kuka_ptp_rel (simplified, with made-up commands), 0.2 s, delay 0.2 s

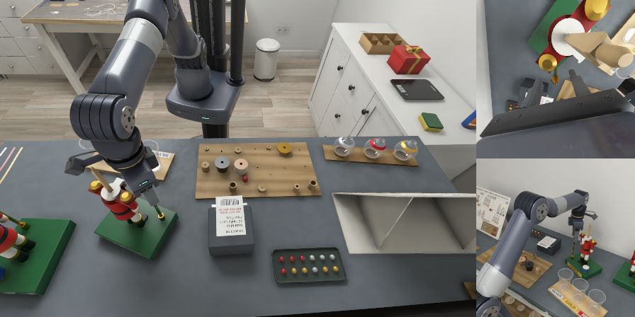R joints -12 49 46 1 85 49, 635 125 197, 0 1 -100, -60 -80 0, 54. Torso joints 511. Base. Camera 839 378 667, -59 -13 -79, -25 97 3

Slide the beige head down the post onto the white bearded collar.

PTP_REL {A1 -0.06, A2 -0.22, A3 -0.82, A4 0.00, A5 1.05, A6 0.07}
